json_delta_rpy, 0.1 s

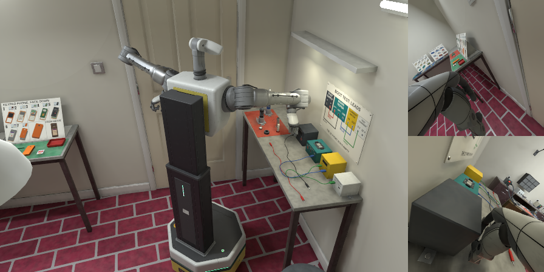R 592 -356 839, -5 -3 -100, -87 -50 5, 0, tips 19 43 121, 21 62 123, 7 48 68, -11 46 61. L 203 500 982, 4 9 -100, 58 -81 -5, 15, tips 16 -29 122, 18 -73 124, 7 -47 80, -11 -43 71. Base. Camera -1066 -830 1894, 68 50 -53, 57 -82 -5

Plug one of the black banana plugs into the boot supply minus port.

{"right": {"position": {"x": 0.0, "y": -0.8, "z": 0.2}}, "left": {"grip": 0.14}}
